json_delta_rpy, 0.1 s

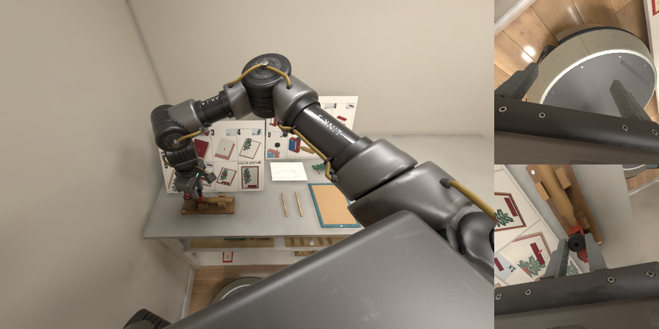R 488 17 934, 1 0 -100, -82 58 0, 26. L 114 251 378, 12 -23 -97, 36 -89 26, 110. Head -22 49. Camera 123 -29 1446, 61 -25 -75, -37 -93 0

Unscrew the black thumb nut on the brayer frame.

{"right": {"rotation": {"roll": 0.0, "pitch": -0.1, "yaw": 11.9}, "grip": 0.19}}
